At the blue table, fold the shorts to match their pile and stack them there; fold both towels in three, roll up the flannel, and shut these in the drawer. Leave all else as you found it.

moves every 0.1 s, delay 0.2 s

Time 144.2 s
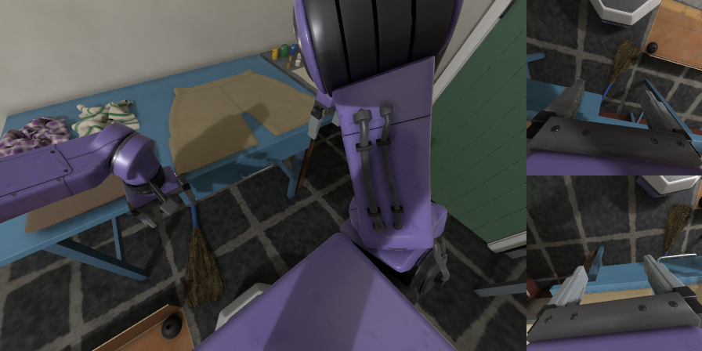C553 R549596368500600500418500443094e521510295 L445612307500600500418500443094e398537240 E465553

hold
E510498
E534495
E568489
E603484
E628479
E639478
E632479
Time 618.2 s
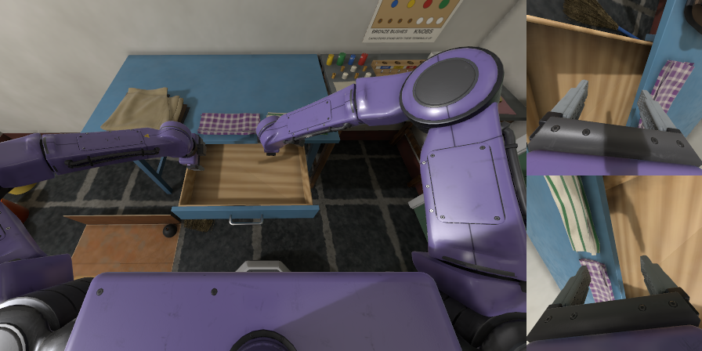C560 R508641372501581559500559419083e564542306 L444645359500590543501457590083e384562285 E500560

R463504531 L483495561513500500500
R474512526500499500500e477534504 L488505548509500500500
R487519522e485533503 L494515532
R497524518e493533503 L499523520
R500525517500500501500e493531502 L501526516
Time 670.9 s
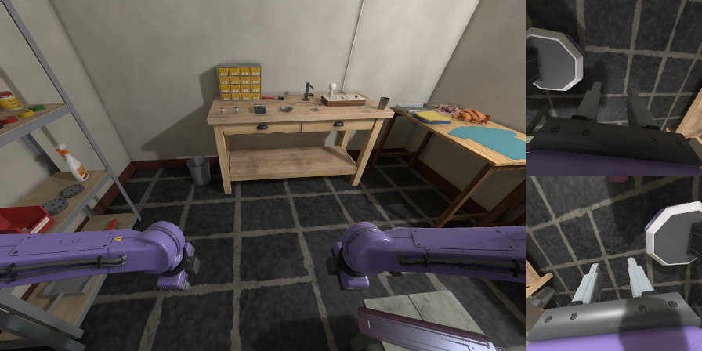C538 R552637311500598517500517402044e621547263 L452637311499599517501483599044e381555266 E500538

B542501517
R501499498 B535501514
B528501512
B521501508
B514501505
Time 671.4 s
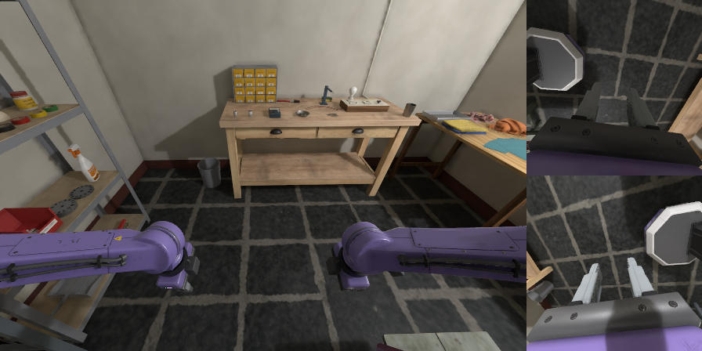C538 R552637311500598517500517402044e620547265 L452637311499599517501483599044e380555266 E500538

B507501502
B507501501
B515501501
B528501501
L500502504 B541500499
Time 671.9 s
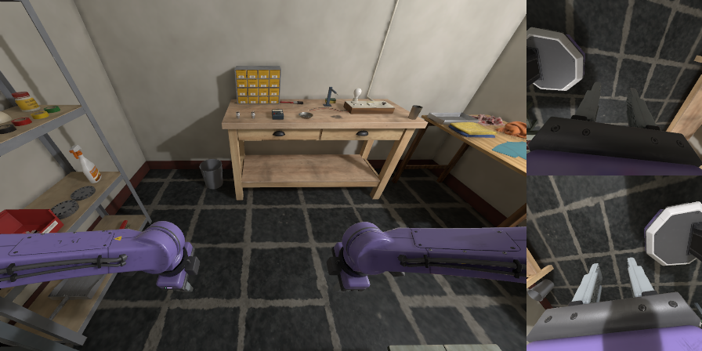C538 R552636311500598518500518402044e620548268 L452636311499599517501483599044e380555268 E500538

B552500496
B561500496
B567500497
B571500497
B572500497
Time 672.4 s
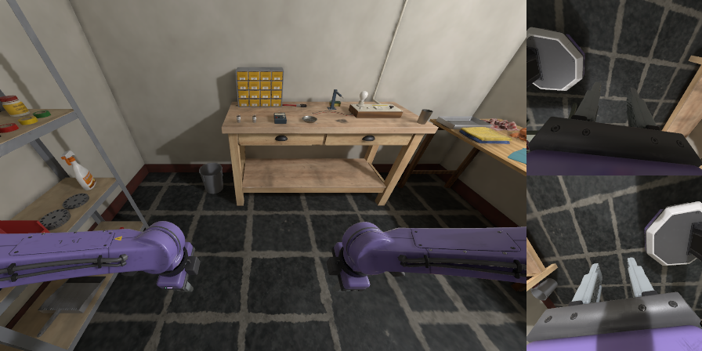C538 R552637311500598518500518402044e620547264 L452636311499599517501483599044e380555265 E500538

B571499498
B567499498
B560499499
B552499500
B541499500
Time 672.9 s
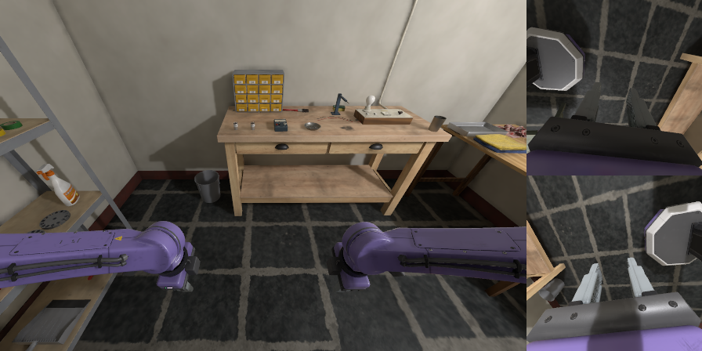C538 R552637311500598517500517402044e620547264 L452637311499599517501483599044e380554264 E500538

B530500501
B516500501
B507500500
B505500494
B510499488
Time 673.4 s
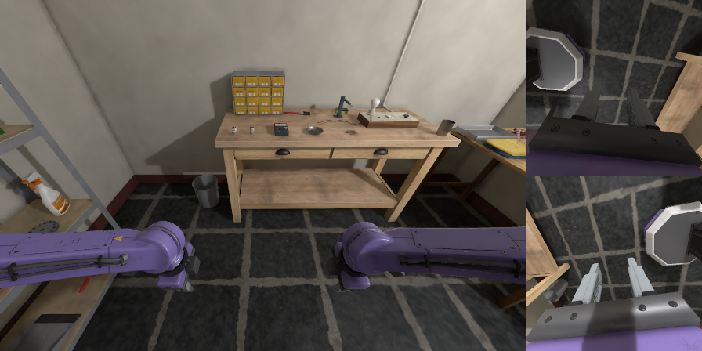C538 R552637311500599517500517401044e620547266 L452637311499599516501484599044e380554267 E500538

B517499479
B524499472
L501501503 B530499466
B536498458
R501500499 B541498450
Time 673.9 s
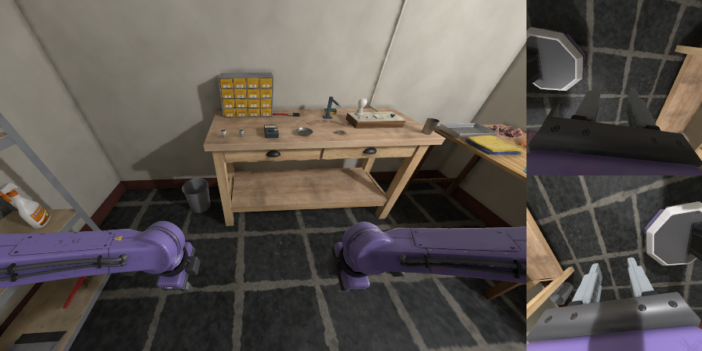C538 R552636311500598518500518402044e620547267 L452636311500599517501483599044e380555265 E500538

B547497444
B551497440
L501501502 B556496434
B560496429
B564495424
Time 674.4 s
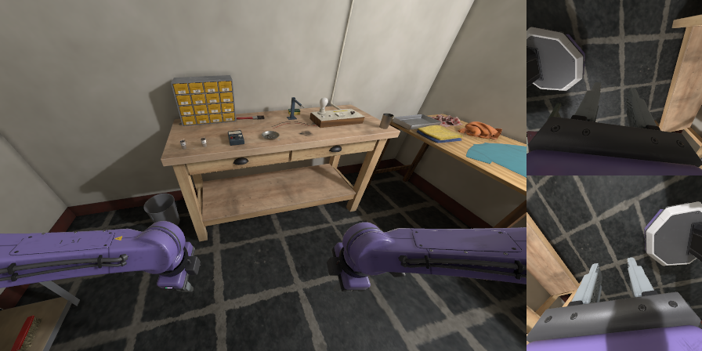C538 R552636311500598518500518402044e620548267 L452636311500599517501483599044e379554263 E500538

B567495421
B570494417
B572494414
R501500500 B574493411
L502499500 B576493411
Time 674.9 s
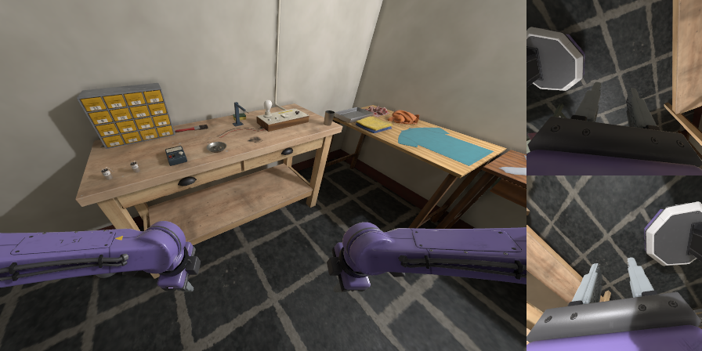C538 R552636311500598518500518402044e619548268 L452637311500599517501483599044e379554261 E500538

L502499500 B577493410
B577493410
B577493409
B576493410
B575493411
